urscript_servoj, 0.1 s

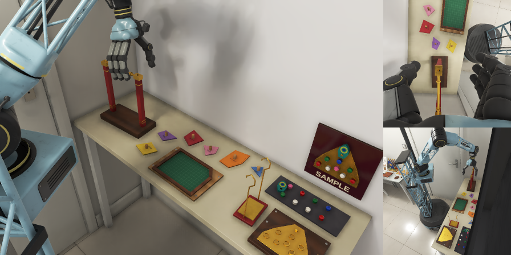R joints 45 44 59 107 129 -73 60, 639 -91 1069, -18 -23 -95, -91 40 8, 127, tips 0 -77 176, 30 73 178, 0 73 178, -30 73 178. Torso joints 585. Camera -355 -544 1635, 77 19 -61, 25 -97 1
servoj([0.7831, 0.7763, 1.0309, 1.8717, 2.2463, -1.2727, 1.0501])
rq_move(42)
set_thumb([0.000, -0.077, 0.176])
set_index([0.030, 0.073, 0.178])
set_middle([0.000, 0.073, 0.178])
set_ring([-0.030, 0.073, 0.178])
set_torso([0.585])

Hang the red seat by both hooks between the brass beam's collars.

servoj([0.7868, 0.7642, 0.9617, 1.9313, 2.1704, -1.2817, 1.0772])
rq_move(53)
set_thumb([0.000, -0.075, 0.175])
set_index([0.030, 0.073, 0.179])
set_middle([0.000, 0.072, 0.178])
set_ring([-0.030, 0.072, 0.178])
